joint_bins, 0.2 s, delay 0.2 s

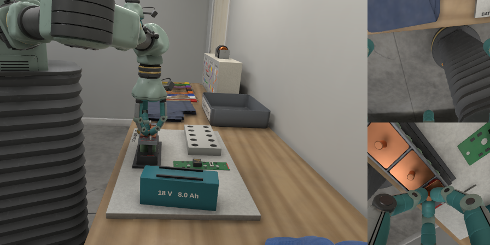R joints 111 79 -119 131 -122 98 -64, 334 -373 113, 0 0 -100, -6 -100 0, 4, tips 0 -10 146, 9 5 146, -8 4 146. L joints 114 28 -87 102 -109 124 -56, 440 103 331, 0 0 -100, 0 -100 0, 142, tips 0 82 147, 71 -41 147, -71 -41 147. Torso joints 396. Base. Camera 60 -1074 379, 46 83 -30, 88 -47 6

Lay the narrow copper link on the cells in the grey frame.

127 128 128 128 127 127 129 0 128 126 128 130 129 129 126 130 130 128 128 128 128 128 128 128 255 128 128 128 128 128 128 128 128 128 128 128 128 128
